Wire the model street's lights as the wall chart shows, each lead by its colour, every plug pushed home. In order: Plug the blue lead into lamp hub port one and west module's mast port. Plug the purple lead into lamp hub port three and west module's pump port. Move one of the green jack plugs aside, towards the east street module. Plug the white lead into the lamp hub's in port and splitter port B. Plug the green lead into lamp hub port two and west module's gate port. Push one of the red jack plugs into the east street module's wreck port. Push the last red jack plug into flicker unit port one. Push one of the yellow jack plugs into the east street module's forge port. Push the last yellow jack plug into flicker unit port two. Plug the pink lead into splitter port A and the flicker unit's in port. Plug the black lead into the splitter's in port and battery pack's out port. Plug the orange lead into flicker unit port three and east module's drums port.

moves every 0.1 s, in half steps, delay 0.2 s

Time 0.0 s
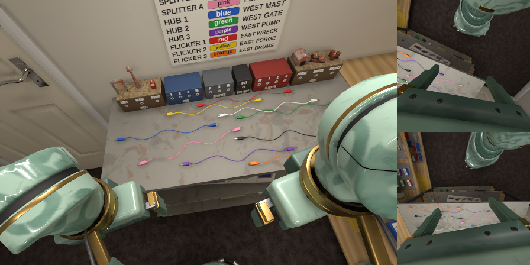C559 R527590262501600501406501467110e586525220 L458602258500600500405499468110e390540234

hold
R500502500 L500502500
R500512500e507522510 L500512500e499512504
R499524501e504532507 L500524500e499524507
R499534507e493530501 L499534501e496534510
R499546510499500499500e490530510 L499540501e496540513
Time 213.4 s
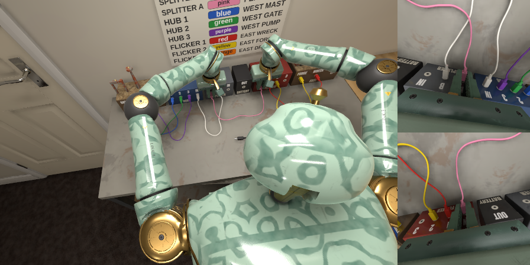C559 R550667398500599516401502488011e608606344 L497667390497599515401499487011e449606329

R500498508
R500498508 L499498510
R500498508
R499498510
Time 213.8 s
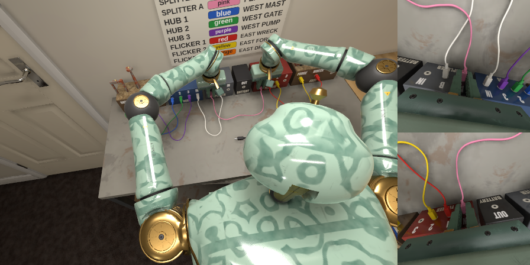C559 R550667398500599516401502487011e607606345 L496667391497599515401499487011e450606329

L499498510
hold
R500498511
hold
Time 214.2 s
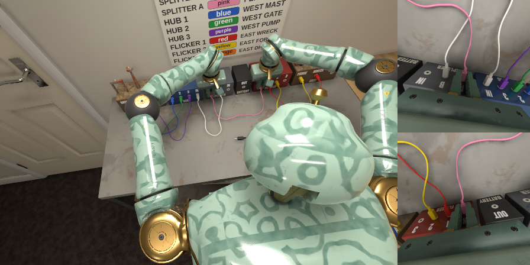C559 R550667398500599516401502487011e607606345 L496667391497599515401499487011e450606329

hold
R499498510
R499498507 L499498507
R500498506 L499498504
R500498503 L500498503
R501498501 L499498501
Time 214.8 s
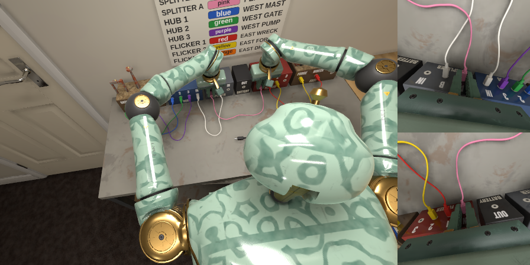C559 R550667398500599516401502487011e607606345 L496667391497599515401499487011e450606329

R500498500
L500498500
hold
R501498499
hold
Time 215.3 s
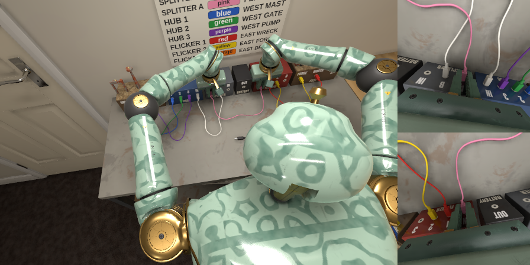C559 R550668398500599517401502487011e608606345 L496667391497599516401499488011e449606329

R500498497 L499498499
L500498497
hold
hold
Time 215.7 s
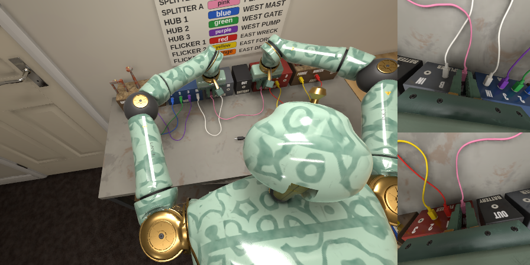C559 R550668398499599517401502487011e608606344 L496667391497599516401499488011e449606329

R500498494
hold
R500498497
L499498499
hold
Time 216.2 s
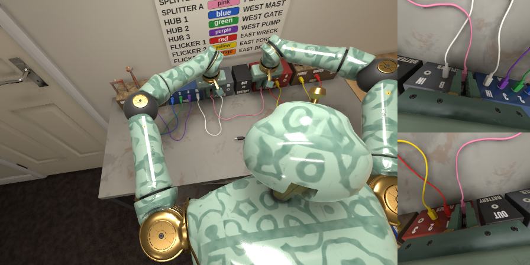C559 R550668398499598518401502487011e608606344 L496667391497599517401499488011e449606329

hold
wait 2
R500498497500500500515 L499498499501500501514
R500498497500500500513 L499498499501500501513
hold
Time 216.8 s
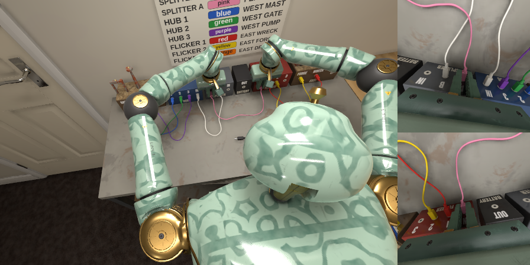C559 R550668398499598517401502487011e608606344 L496667391497599517401499488025e449606329

R499498499 L500498497
R499496499 L500496497
R500488497 L501488496
R501480493 L501480493
R503472489 L502472487
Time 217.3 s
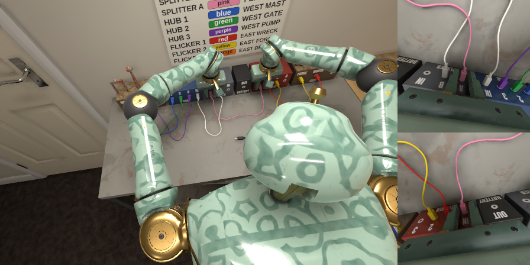C559 R550667398499599517401502487024e608606344 L496667391497598517401499488024e449606329

R503466483 L502466482
R503464475 L503464475
R504466470 L504468470
R504474470 L504474470
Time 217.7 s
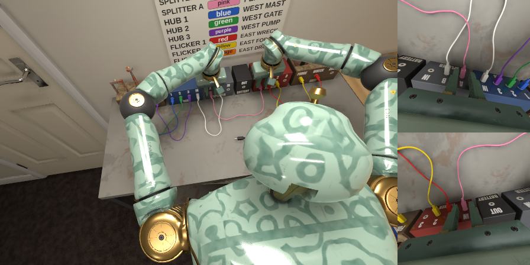C559 R550662396499598517401502487024e609603343 L496661389497598517401499488024e448602327

R503480475 L504482473
R502486479 L502486479
R502492484 L502492484
hold
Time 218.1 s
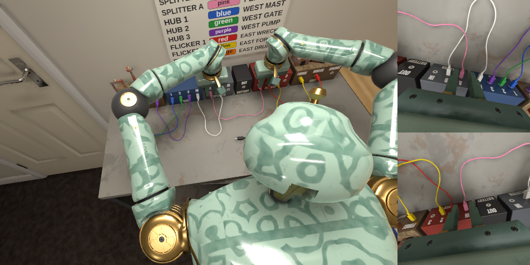C559 R551656390499598518401502487024e613599341 L497656383497598517401499488024e445598325

R500498497
hold
hold
hold
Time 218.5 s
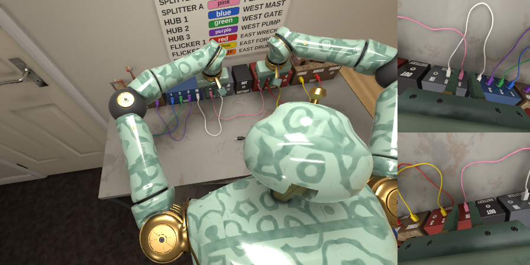C559 R551655388499599517401502487024e614599340 L498655381497598517401499488024e444597324

hold
R501500499 L501498499
hold
R501500499
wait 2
R503498497 L503498497
R511498486 L506498486
R526496472 L512496475
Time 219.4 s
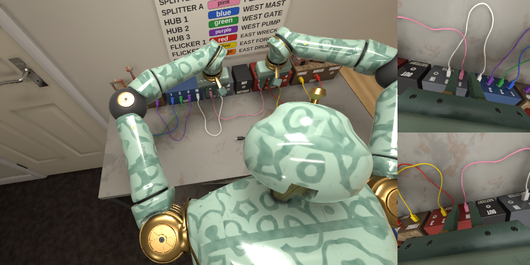C559 R552656388499599517401502487024e614599340 L498655381497599517401499488024e444597324

R540494458 L517494461
R551494450 L523494452
R563496447499504501500 L527496448499496499500
R570496445497510500500 L530498448499490499500
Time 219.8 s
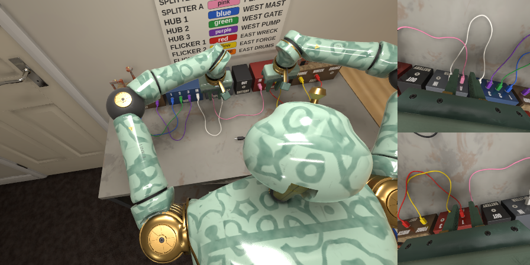C559 R558655382499598518401501487024e621598337 L501654375497598517401499488024e444596324

R573498445499520499500 L530498451500482500500
R571500450499528499500 L529500455500476500500
R570502454499532499500 L527502459499472501500
R565502461500534500500 L526502463499470501500
